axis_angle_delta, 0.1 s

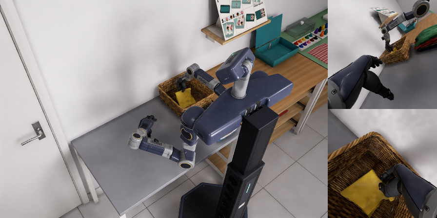R 633 -186 883, -21 -3 -98, 97 13 -22, 0, tips 16 46 120, 21 61 124, 4 62 124, -12 59 121, -28 61 109. L 406 234 985, 28 -42 -86, -50 71 -50, 96, tips 15 9 124, 21 -103 125, 4 -103 126, -12 -104 122, -27 -100 104. Base. Camera -580 861 2389, 56 -40 -73, -59 -81 0

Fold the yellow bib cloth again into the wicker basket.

right position: 1.0 0.0 -1.1; rotation: 0.45 0.69 0.57 0.6; thumb: 0.0 0.5 -0.2; index: 0.0 -0.6 -0.2; middle: 0.0 -0.2 -0.1; ring: 0.0 0.1 0.0
left position: 0.0 0.0 0.0; gripper: 9.6; thumb: 0.0 0.0 0.0; index: 0.0 0.0 0.0; middle: 0.0 0.0 0.0; ring: 0.0 0.0 0.0; little: 0.0 -0.1 -0.1
base: 0.0 0.0 0.0
